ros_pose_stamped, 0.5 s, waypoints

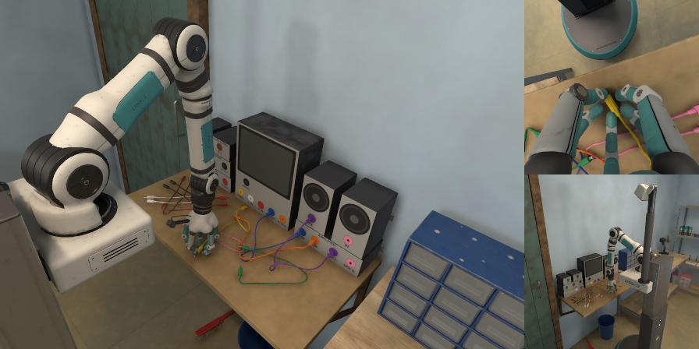R 387 41 17, -13 -4 -99, 95 29 -14, 29, tips 0 -23 147, 21 -7 147, 14 18 146, -13 17 146, -21 -7 146. Base. Camera -96 -623 853, 63 55 -55, 69 -72 7
pose: {position: {x: 0.3871, y: 0.0406, z: 0.0168}, orientation: {x: -0.593, y: -0.802, z: 0.056, w: 0.042}}
gripper: {position: 0.0287}
thumb: {thumb_x: 0.0000, thumb_y: -0.0235, thumb_z: 0.1468}
index: {index_x: 0.0213, index_y: -0.0066, index_z: 0.1466}
middle: {middle_x: 0.0135, middle_y: 0.0175, middle_z: 0.1462}
ring: {ring_x: -0.0127, ring_y: 0.0172, ring_z: 0.1463}
little: {little_x: -0.0213, little_y: -0.0068, little_z: 0.1464}
base: {forward: 0.0000, left: 0.0000, turn_left: 0.000}

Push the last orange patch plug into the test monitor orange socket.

pose: {position: {x: 0.3874, y: 0.0405, z: 0.0140}, orientation: {x: -0.593, y: -0.802, z: 0.056, w: 0.042}}
gripper: {position: 0.0201}
thumb: {thumb_x: 0.0000, thumb_y: -0.0224, thumb_z: 0.1465}
index: {index_x: 0.0130, index_y: -0.0040, index_z: 0.1468}
middle: {middle_x: 0.0088, middle_y: 0.0124, middle_z: 0.1472}
ring: {ring_x: -0.0090, ring_y: 0.0121, ring_z: 0.1472}
little: {little_x: -0.0138, little_y: -0.0042, little_z: 0.1466}
base: {forward: 0.0001, left: 0.0000, turn_left: 0.000}
